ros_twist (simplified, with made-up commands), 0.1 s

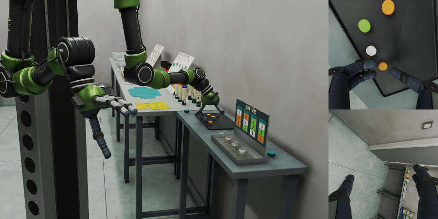R 428 -274 230, 83 -13 -54, 53 -8 84, 126, tips 0 -75 146, 12 74 147, -12 74 147. L 306 619 16, 7 2 -100, 97 24 7, 24, tips 0 21 129, 12 -20 131, -12 -20 131. Base. Camera 894 -847 484, -49 83 -26, 86 51 3

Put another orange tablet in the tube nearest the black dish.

right_twist: {linear: {x: 0.000, y: 0.000, z: 0.000}, angular: {x: 0.00, y: 0.00, z: 0.00}}
right_gripper: {position: 0.126}
right_thumb: {thumb_x: 0.000, thumb_y: 0.000, thumb_z: 0.000}
right_index: {index_x: 0.000, index_y: 0.000, index_z: 0.000}
right_middle: {middle_x: 0.000, middle_y: 0.000, middle_z: 0.000}
left_twist: {linear: {x: 0.000, y: 0.000, z: 0.000}, angular: {x: 0.00, y: 0.00, z: 0.00}}
left_gripper: {position: 0.015}
left_thumb: {thumb_x: 0.000, thumb_y: 0.000, thumb_z: 0.000}
left_index: {index_x: 0.000, index_y: 0.013, index_z: 0.000}
left_middle: {middle_x: 0.000, middle_y: 0.013, middle_z: 0.000}
cmd_vel: {linear: {x: 0.000, y: 0.000}, angular: {z: 0.00}}
